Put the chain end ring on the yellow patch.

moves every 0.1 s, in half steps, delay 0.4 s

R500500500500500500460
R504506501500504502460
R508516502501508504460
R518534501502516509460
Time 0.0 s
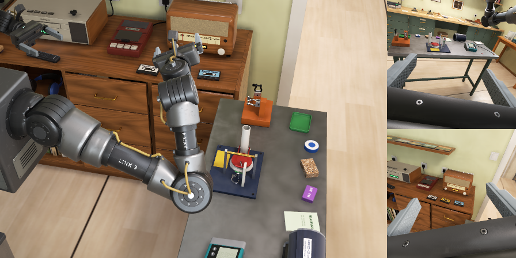C543 R492687545497516599594466508110e503723439 L378729605585512448448500415110e272721594

R530554504501526515460
R538568503501534518460
R540574504502538521460
R538574501504538521460
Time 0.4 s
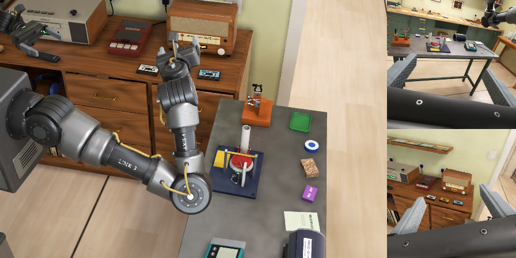C543 R493689545500515599594467505083e503724439 L378729605585512448448500415110e272721594

R537574499502538521469
R536572495502538521500
R536572493502538521500
R535570488502538521500
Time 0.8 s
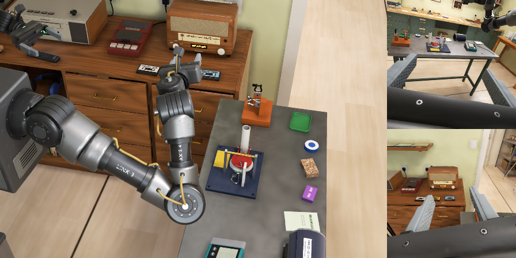C543 R500702546520515597596479483052e498733438 L378729605585512448448500415110e272721594

R531572486502538521500
R528568481504538521500
R525566478504536521500
R523564474504536523500
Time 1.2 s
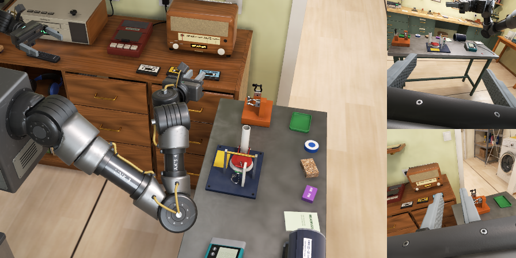C543 R507716545541518589591493459028e492744439 L378729605585512448448500415110e272721594

R522566472502536523500
R521564467502538523500
R519562465504536523500
R515560462504536523500e508480471
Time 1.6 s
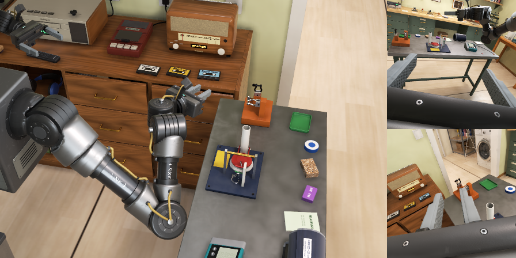C543 R513729541559523578579506439028e485754441 L378729605585512448448500415110e272721594

R513562462504536523500e541430445
R512558460504536523500e560400434
R513562456504536523500e537424446
R511560455504536523500e500478469
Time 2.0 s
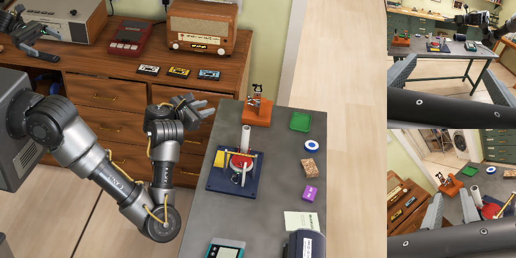C543 R516741535571532562560519422028e480759441 L378729605585512448448500415110e272721594

R507560454504536523500e472524484
R507558454506536523500e456548496
R507558454504536523500e451554501
R507556454504536523500e452554505
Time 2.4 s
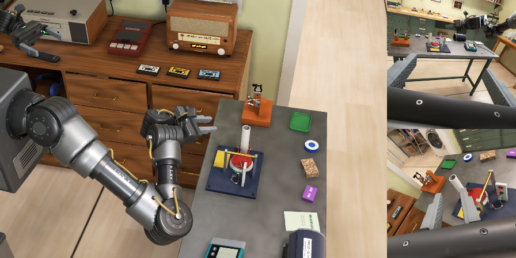C543 R519753527579542545536528411028e488745430 L378729605585512448448500415110e272721594

R505556454504536523500e452552507
R503550462504530521500e460542508
R504538470503524515500e470530506
R501522482502514509500e483516505
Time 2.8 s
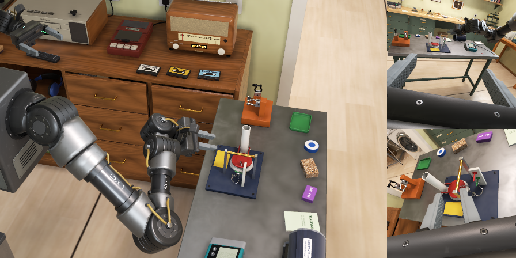C543 R520764518580554527509534407028e481752428 L378729605585512448448500415110e272721594

Re493506503
R500500498500502502500
hold
hold
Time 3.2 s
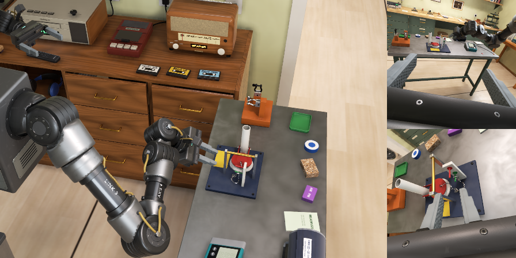C543 R521773511576563514486537408028e473760430 L378729605585512448448500415110e272721594

hold
R506506501
R514516503
R527534507
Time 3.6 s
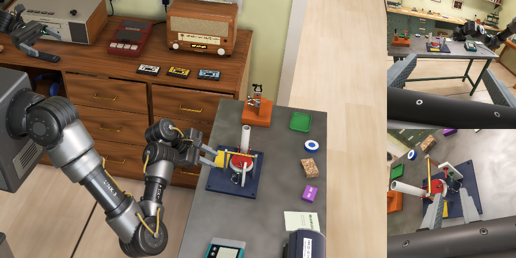C543 R521774511575565513484536408028e471762431 L378729605585512448448500415110e272721594

R539548510
R551558512502498500500
R555560513
R553554510
R545542509
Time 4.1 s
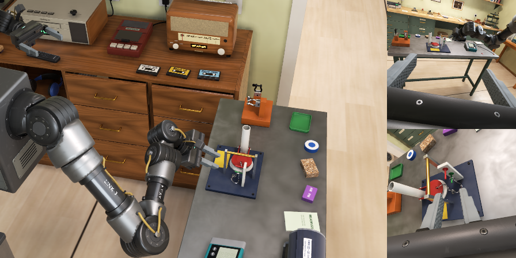C543 R524777512575564513484536408028e473761430 L378729605585512448448500415110e272721594

R535532507
R529526506
R524520505
R520516504
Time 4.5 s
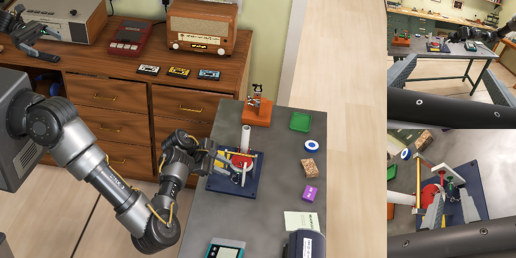C543 R534787514575564514485537408028e480753430 L378729605585512448448500415110e272721594

hold
hold
hold
hold
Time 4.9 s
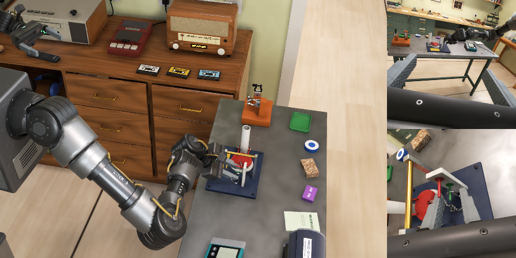C543 R540793515575564514485537408028e484751432 L378729605585512448448500415110e272721594

R500500500
R500500500500500500497
hold
R500500500
R500500500500500500497
R500500500500500500497
hold
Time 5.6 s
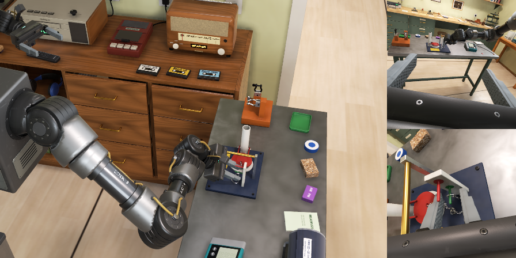C543 R542794515575564514485537408028e484751432 L378729605585512448448500415110e272721594

R500500500500500500497
hold
R500500500500500500497
hold
